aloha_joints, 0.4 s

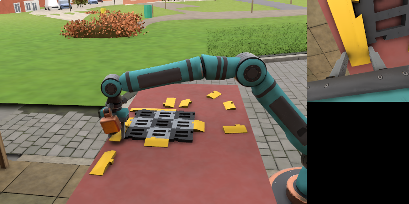R joints -17 35 65 1 80 -79, 949 275 828, 0 3 -100, -99 -11 0, 49. Base. Camera 468 1278 1407, 27 -89 -37, -96 -28 -4
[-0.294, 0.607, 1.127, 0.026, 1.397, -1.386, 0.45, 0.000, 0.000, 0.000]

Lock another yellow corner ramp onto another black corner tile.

[-0.300, 0.609, 1.155, 0.001, 1.367, -1.368, 0.35, 0.000, 0.000, 0.000]
